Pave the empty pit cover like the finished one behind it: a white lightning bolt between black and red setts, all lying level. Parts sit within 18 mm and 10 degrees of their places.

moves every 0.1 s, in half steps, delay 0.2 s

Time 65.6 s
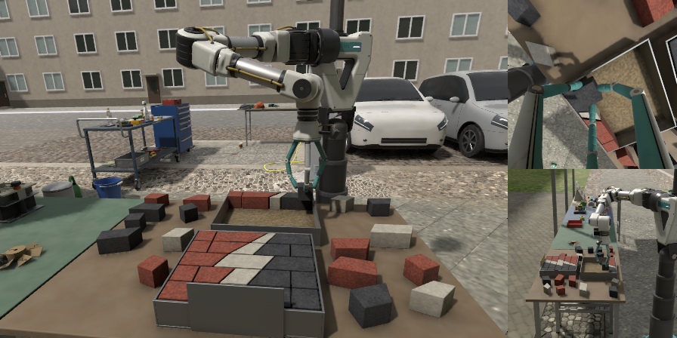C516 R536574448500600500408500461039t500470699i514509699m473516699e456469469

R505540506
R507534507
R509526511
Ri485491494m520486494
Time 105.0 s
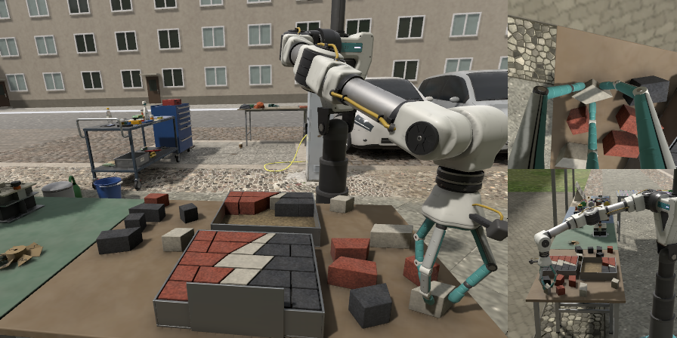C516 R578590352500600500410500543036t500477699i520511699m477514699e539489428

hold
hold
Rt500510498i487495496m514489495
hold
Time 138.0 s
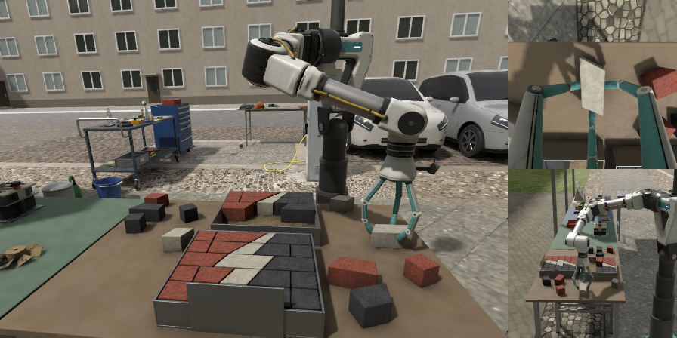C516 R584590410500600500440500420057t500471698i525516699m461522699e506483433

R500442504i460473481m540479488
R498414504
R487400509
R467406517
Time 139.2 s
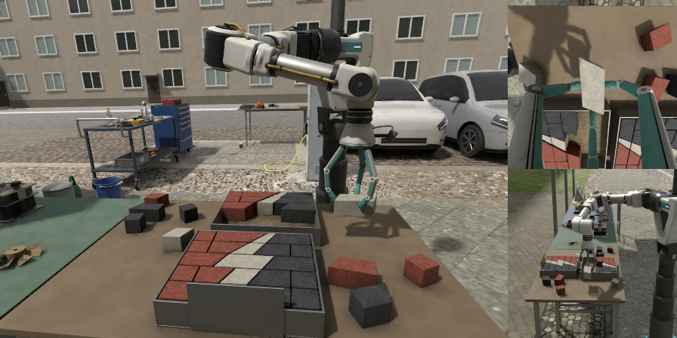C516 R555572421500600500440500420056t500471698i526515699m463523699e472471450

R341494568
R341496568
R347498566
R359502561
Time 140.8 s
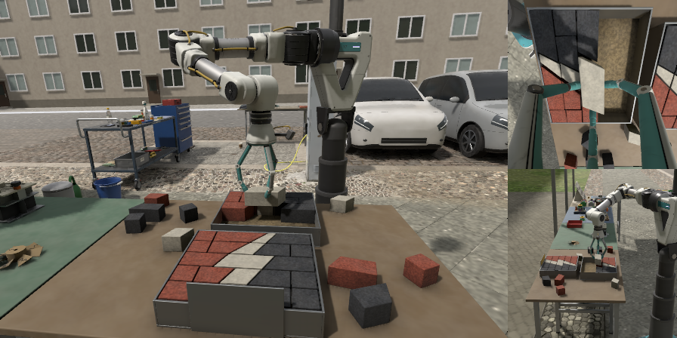C516 R502573442500600500439500420056t500470698i526515699m463523699e443466498

R509508509
R505518506
R502528504
R502534504
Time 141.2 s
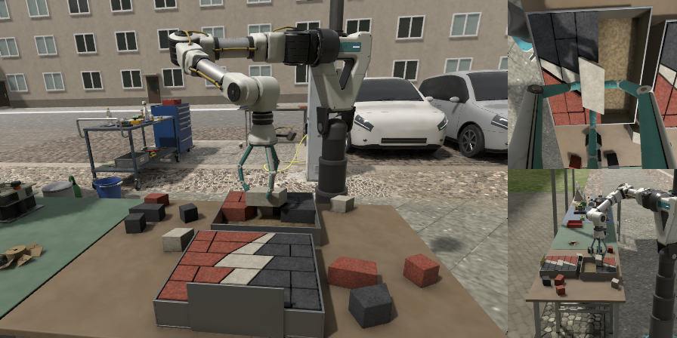C516 R504575443500600500436500423056t500471698i526515699m463523699e444466497

R502534504t501532490i460473481m534479490
R505528508
R505520510
R505510510
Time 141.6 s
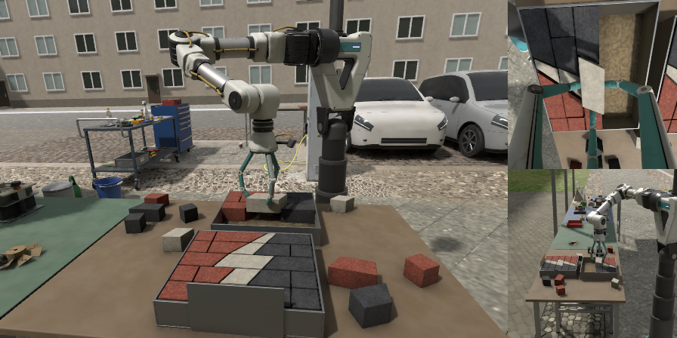C516 R504580443500600500436500423056t500471698i526515699m463523699e444466495

R505502506500500500500
Rt501532490i459472480m533480490
Rt501531491i460472481
Rt501531491
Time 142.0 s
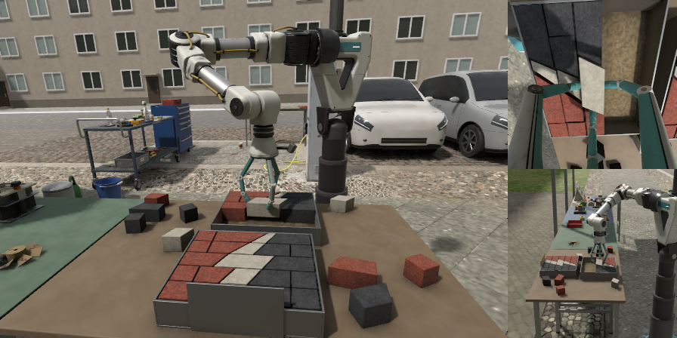C516 R504583444500600500436500423056t500471698i526515699m463522699e445467494

Rt501531491m533481491
R502498504t501516496i479485493m517490497
Rt500500499i500500501m500500501
Rt500499500i501500500m499500500
Rt500498500i500500499m498501500
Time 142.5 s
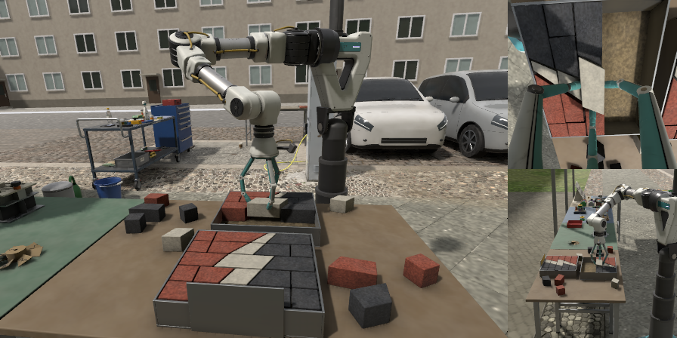C516 R504583444500600500436500423057t500471698i526516700m462523699e445467493

R502494504t500498500i501500499m497502500
R500488502t500497500i503502500m496502500
R494480503500502500500t500488501i511506500m490505500
R482472506500506500500t500484501i514508500m488506500e491496537
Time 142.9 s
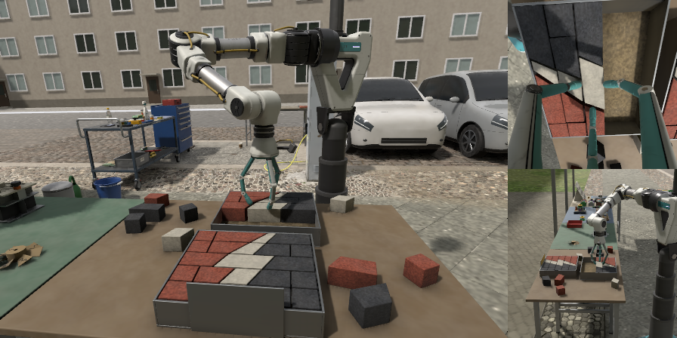C516 R504583444500600500436500423061t500468698i528517699m461524699e445467494

R461472510500514500500m493504500e487492557
R429478514500526500500m499500500e483490578
R399486519500538500500m503498500e480486596
R371492521500548500500m504498500e483486606
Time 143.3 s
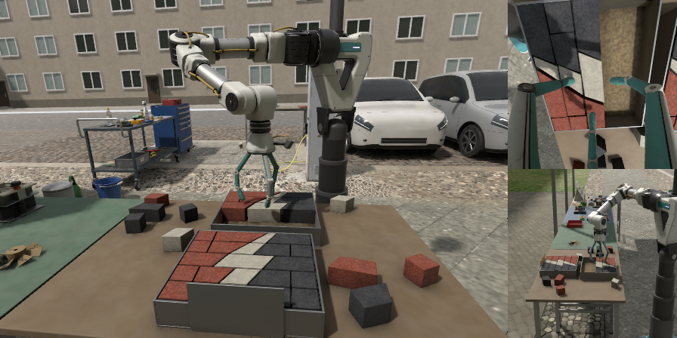C516 R499579445500600500431500428089t500452699i542524699m451529699e443466501

R355496523500554500500m504498500e488486610
R347496524500556500500m504498500e493486601
R346500526500558500500m503498500e498490587
R346502526500558502500e500494572
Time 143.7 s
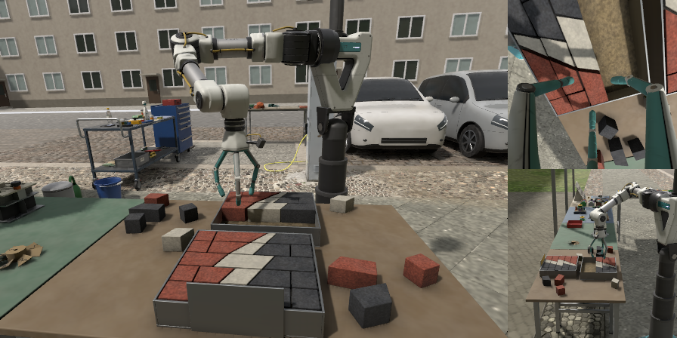C516 R478578447500600500414500449086t500452699i542525699m456526699e441464517

R352510525500556502500
R363516522498552502500
R385520518498542500500
R417516513498532502500
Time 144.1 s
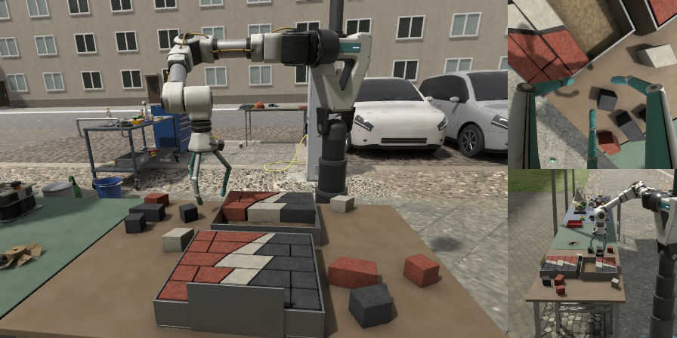C516 R454580451500600500403500478085t500452699i542525699m457525699e441462528

R449510509500520502500
R476504506500510502500
R492500503
hold
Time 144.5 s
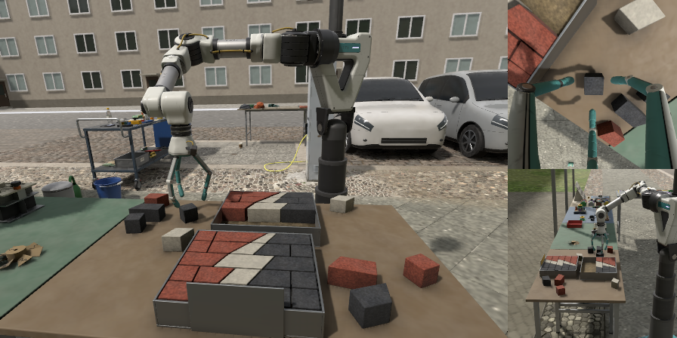C516 R442582453500600500400500492085t500452699i542525699m457525699e441462529

hold
R502498500
R502500500t500503500i498498500m502498500
R502516500t500505500i496497500m504497500
R504532498m504497500
R504540498500502500500t500505500i496498500m504498500
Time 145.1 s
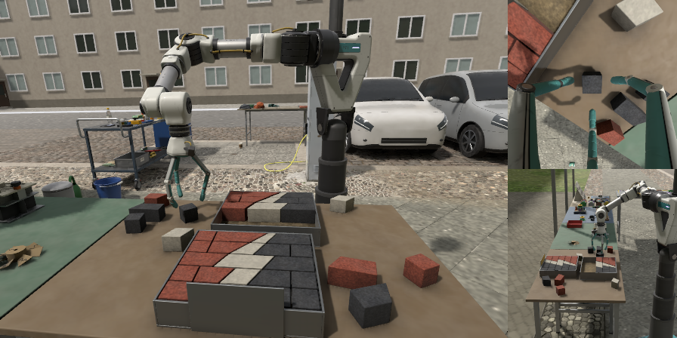C516 R442583453500600500400500492084t500452699i542524699m457525699e441462529

R504534500t500505500i496498500m504498500e498518478
R502520502i496498500m504498500
R502508502t500504500i496498500m504498500
R502502502t500504500i496498500m504498500
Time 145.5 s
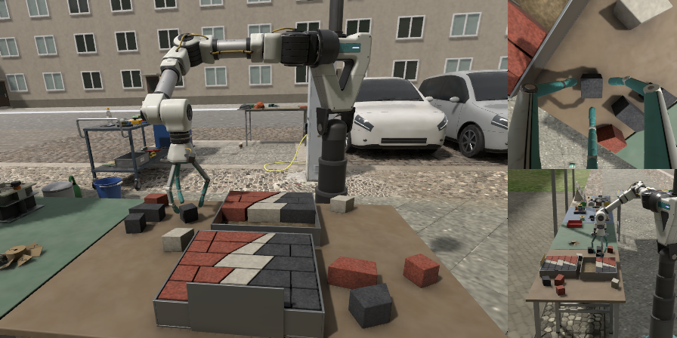C516 R442589453500600500400500493070t500460699i536521699m463521699e441464526

Rt500504500i496498500m504498500
Rt500504500i496498500m504498500
Rt500504500i496498500m504498500
Rt500504500i496498500m504498500
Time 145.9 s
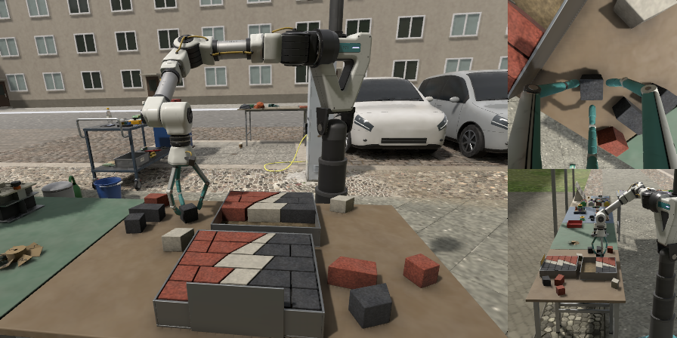C516 R442590453500600500400500493060t500465699i532518699m467519699e441464526

Rt500499500i496497500m504498500
Ri496497500m504498500
Ri500499500m504498500
Ri501500500m504498500
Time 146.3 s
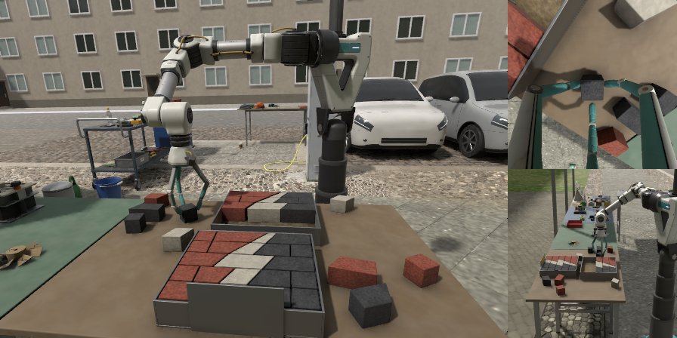C516 R442590453500600500400500493053t500467699i528516699m471517699e441464526

Rm504498500
Rm504498500
Rm504497500
Rm504497500
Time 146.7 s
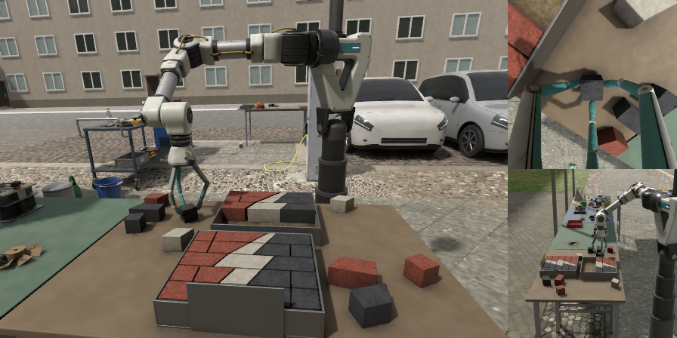C516 R442590453500600500400500493050t500465699i528516700m477513699e441464526

Rm504498500
Rm504498500
Rt500502500i496498499m503498499
Rt500509498i488494497m510494496
Rt500515497i481489495m517490494
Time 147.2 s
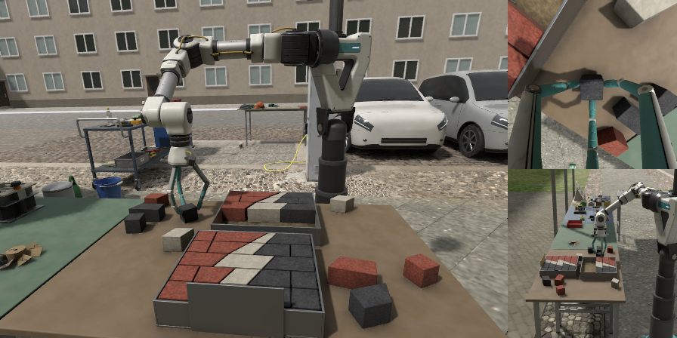C516 R442590453500600500400500493047t500465699i528516700m481511700e440464526

Rt500515496i481488494m518489493
Rt500514497
Rm517491494
hold
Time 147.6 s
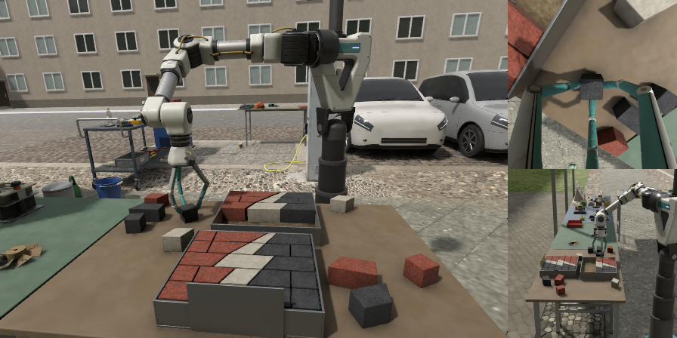C516 R442590453500600500400500493041t500468698i525515699m483509698e441464526

hold
hold
R504494500
hold
hold
R504496500
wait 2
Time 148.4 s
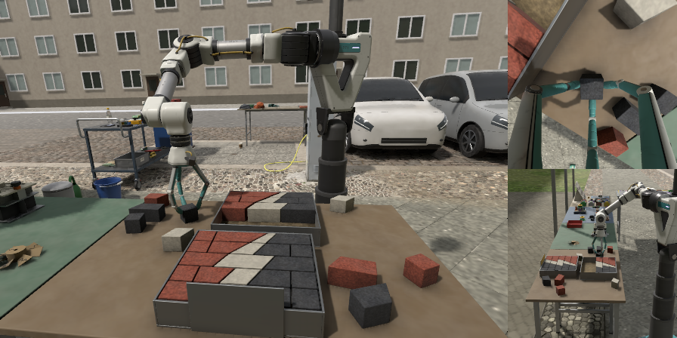C516 R442590452500600500400500493041t500468698i525515699m484509698e440464526

hold
R502490502i483487494
R502484502
R502472502
R504458502
R506430501
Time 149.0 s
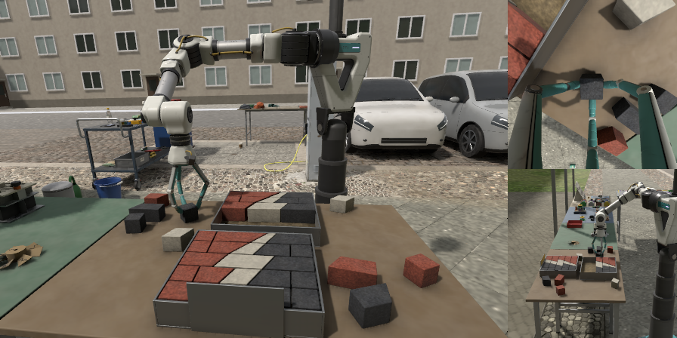C516 R442589452500600500400500493041t500468698i525515699m484509698e441464526

R510408501500498500500e503490534
R530404493500492500500e503490530
R555420487500484500500e501494512
R594448476500474500500e498498480
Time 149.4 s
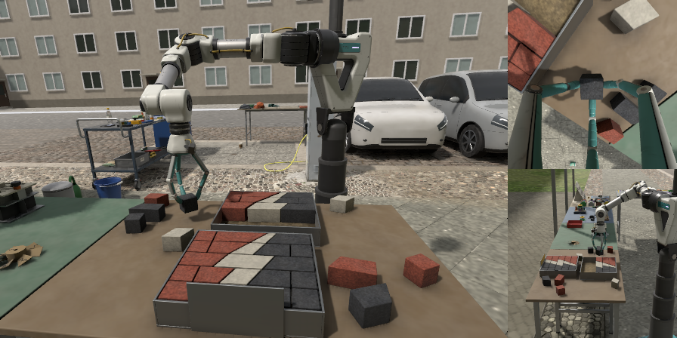C516 R443577452500600500400500492041t500468698i525514699m484509698e441461532

R627472465500466500500e496502452
R655486456500460500500e497510420
R670494451500456500500e497514402
R678496450502452500500e502520383
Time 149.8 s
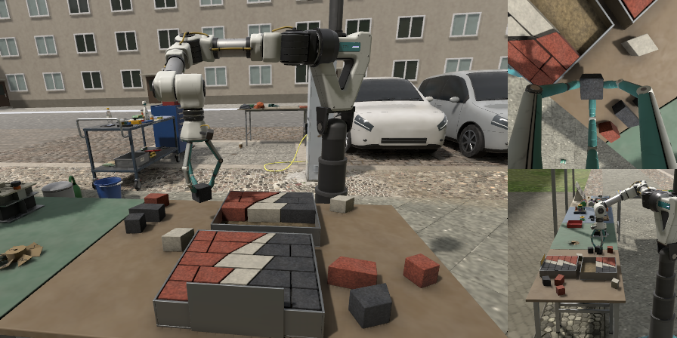C516 R460571447500600499403499476041t500468698i525514699m484509698e441461527

R680496450500452498500
R680496450500450498500
R680496452500452498500
R681498454500452500500
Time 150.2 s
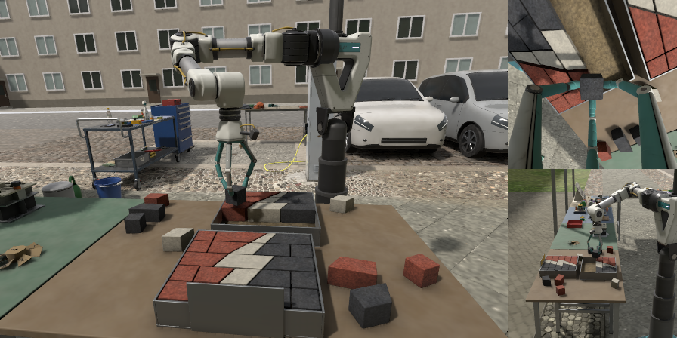C516 R488571439500600500412500452041t500468698i525514699m484509698e442464507

R679500454500452500500
R667502457500456498500
R649504461500460498500e567520368
R614504472500470498500e557514401
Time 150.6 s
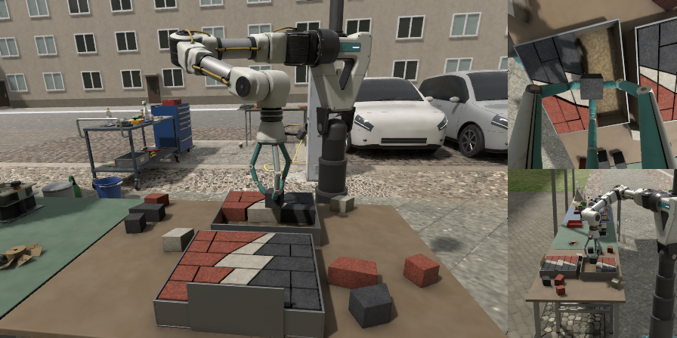C516 R512571432500600500426500433041t500468698i525514699m484509698e447467488

R581502481498478498500e544506432
R545500492
hold
R506496501500498500500
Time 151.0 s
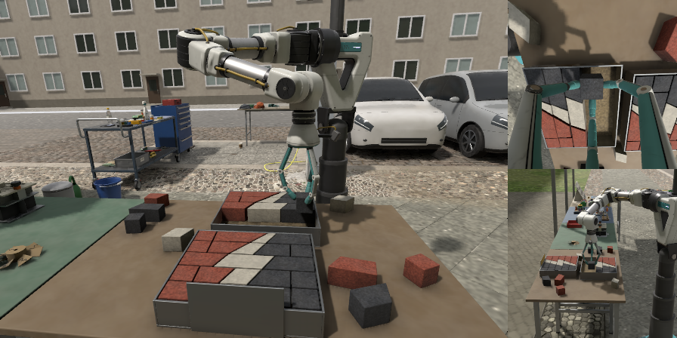C516 R531572427500600500439500421040t500468698i525514699m484509698e458470467

Ri482486494m516492494
hold
hold
R501502506
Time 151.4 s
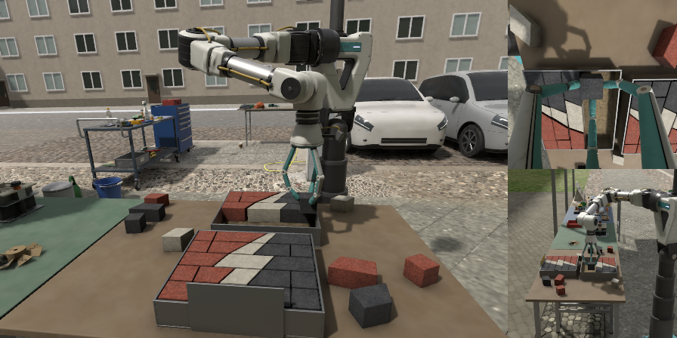C516 R532572426500600500439500421041t500468698i525514699m484510698e458470466

R501510508
R501524508
R501534506
R502540504
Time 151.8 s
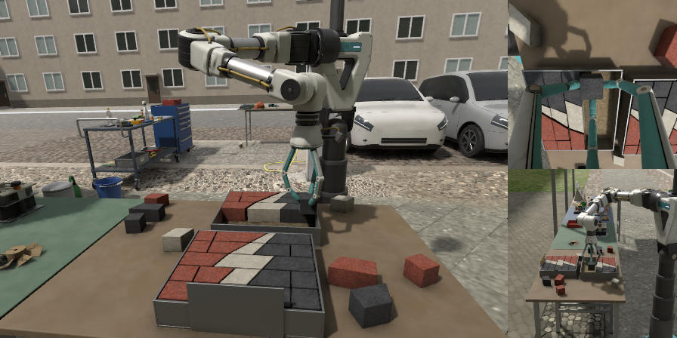C516 R532574427500600500439500421041t500468698i525514699m484510698e458471466

R504540504
R507534507
R509524509
R507514509
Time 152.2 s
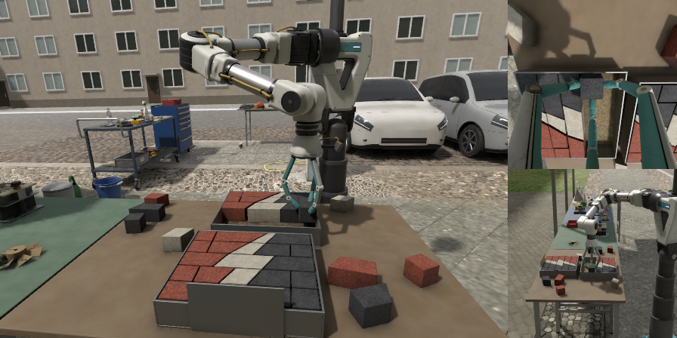C516 R532581427500600500439500421041t500468698i525514699m484510698e460473465

hold
hold
hold
hold
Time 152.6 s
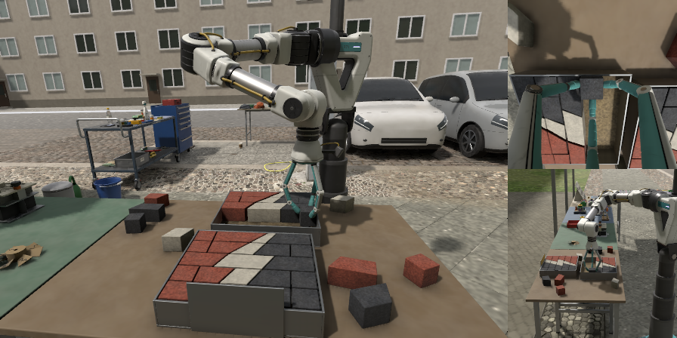C516 R532583428500600500439500421041t500468698i525514699m484510698e460474464

hold
hold
R502498504
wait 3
Rt500507499i491493498m508496498
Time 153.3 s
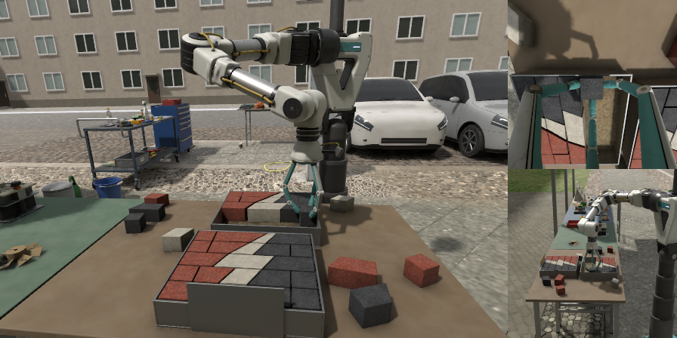C516 R532583428500600500439500421041t500468698i525514699m484510698e460474464

Rt500501500i500500501m500500501
Rt500499500i501500500m499500500
Rt500498500i501500499m499500499
Rt500497500i501500499m498501499
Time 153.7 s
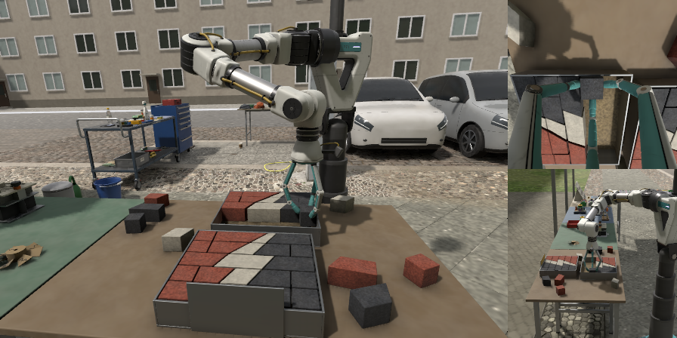C516 R532583428500600500439500420043t500467699i527516700m483511699e460474464

Rt500496500i503502500m497502500
R502492504t500490501i507505501m488507501
R502484502t500487501i510506500m481511501
R503474490500498500500t500490501i508505500
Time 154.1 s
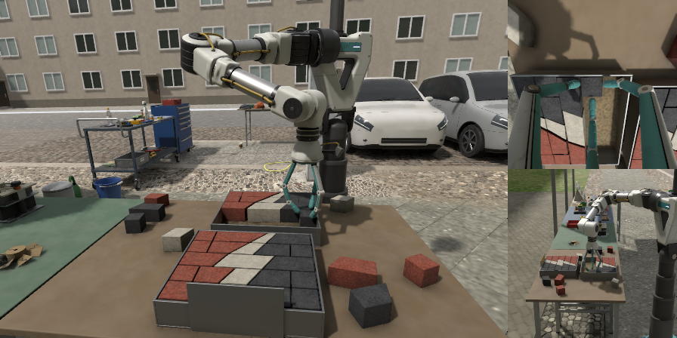C516 R533583428500600500439500420048t500464698i529516699m481511698e460474464

R506470473500496500500t500497500
R513474441500492502500t500502500
R520482410500488502500t500504500
R525490377500484500500m499500500
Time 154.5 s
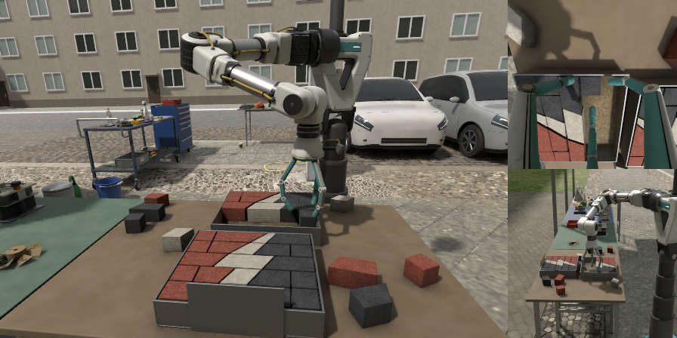C516 R533580427500600500440500420076t500453700i537521699m463521699e460473464

R529494357498480500500e566506430
R530496343498478500500
R532496339498478500500
R534496336498480500500
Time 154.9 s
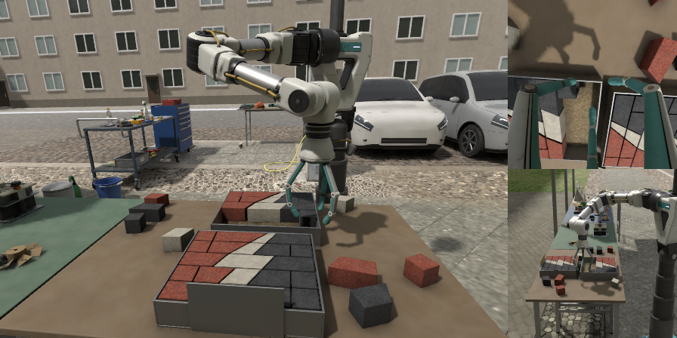C516 R537579407500600501448501415074t500456700i537522699m462522699e471474452

R534496338498480500500
R532500339498480500500
R532504341498478500500
R529514351498480500500
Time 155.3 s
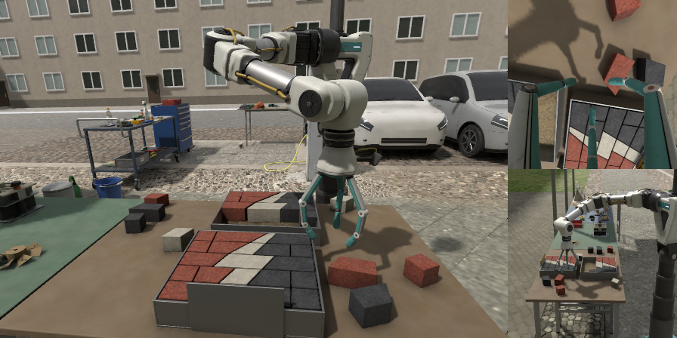C516 R542579380500600501458501409074t500456700i537522699m462522699e487477440

R526520367496482500500
R519520400496486500500
R514516431
R507508463
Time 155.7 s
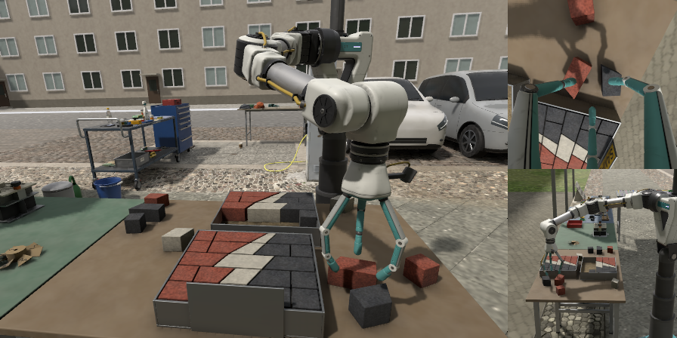C516 R546581357500600501468501405074t500456700i537522699m462522699e509483431

hold
hold
hold
hold
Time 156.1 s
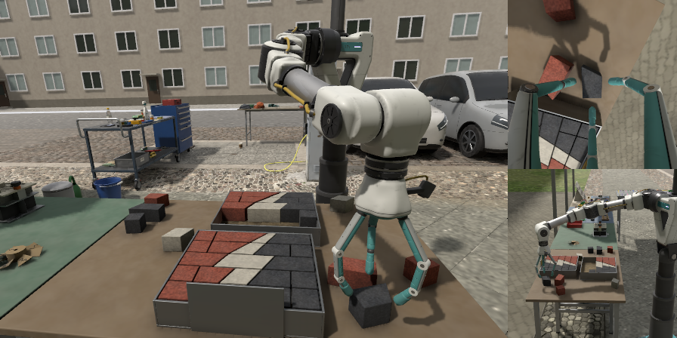C516 R548583350500600500471501404074t500456700i537522699m462522699e516485430

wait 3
R500496504
hold
hold
R503514506500498500500t500505500i496498500m504498500
R503530506
R503540508t500505500i496498500m504498500
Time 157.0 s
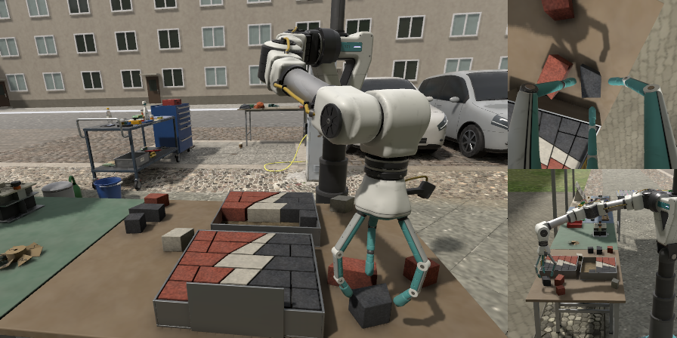C516 R547583349500600500471500404074t500456700i537522699m462522699e516485430

R503534506t500505500i496498500m504498500
R503520506t500505500i496497500m504498500
R502508504t500505500i496497500m504498500
Rt500505500i496497500m504497500
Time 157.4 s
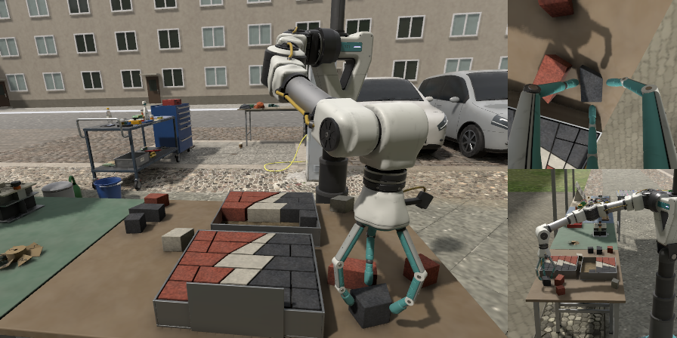C516 R547589350500600500471500404062t500464700i532519699m467519699e518488430

Rt500501500i496498500m504497500
Ri496498500m504497500
Rt500499500i499500500m504498500
Rt500510498i491495498m509495498
